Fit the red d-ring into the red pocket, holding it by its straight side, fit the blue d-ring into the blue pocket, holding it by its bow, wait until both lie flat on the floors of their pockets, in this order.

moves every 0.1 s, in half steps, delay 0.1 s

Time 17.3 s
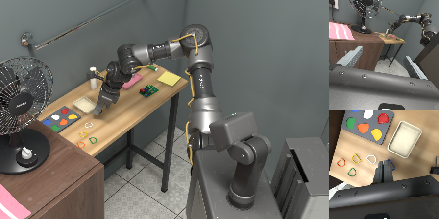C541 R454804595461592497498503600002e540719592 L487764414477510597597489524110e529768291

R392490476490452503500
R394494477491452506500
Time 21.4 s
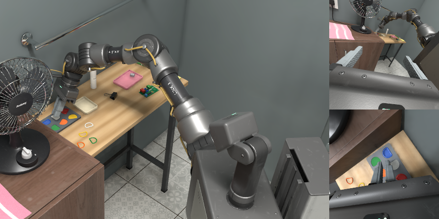C541 R422805588464587467449511585009e507724583 L487764414478510597597489524110e529768291

hold
R515476489522504500540
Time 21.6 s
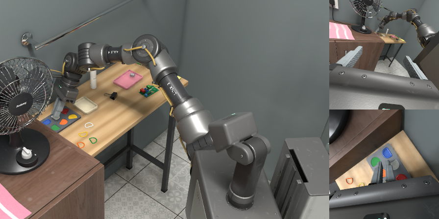C541 R422805588464587468449511586009e507724583 L487764414478511597597489524110e529768291

R533452477544508499540
R548428466562512499540e549390468
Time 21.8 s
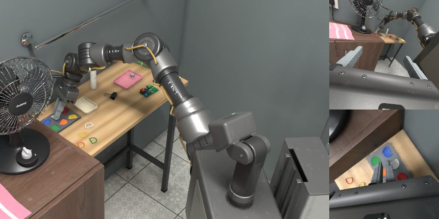C541 R424802586463591479451501587021e510717581 L486764415478511597597489524110e529768291

R555424467567512498538
R548434473562512499500
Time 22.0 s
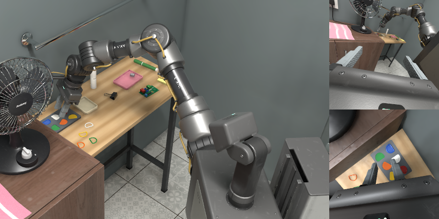C541 R429794583463593500455482587050e514707577 L487764414478510597597489524110e529768291

R538448480549510500500
R525470488530506499500
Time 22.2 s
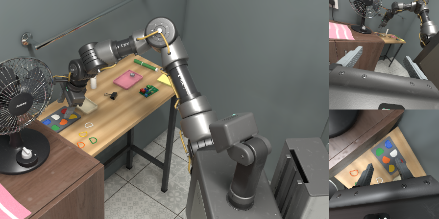C541 R433789581464591518458467584059e515699572 L487764414478510597597489524110e529768291

R511486495
hold
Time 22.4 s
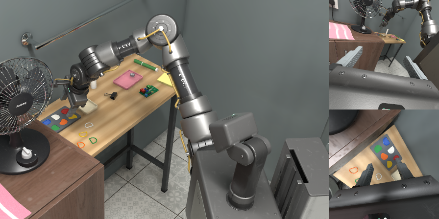C541 R435787580464590524459462583059e515696569 L487764414478510597597489524110e528768291

hold
hold
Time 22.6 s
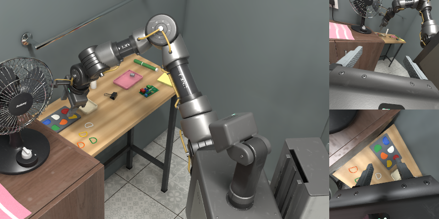C541 R434787580464590523459462583059e515696569 L487764415478511597597489524110e528768291

hold
hold
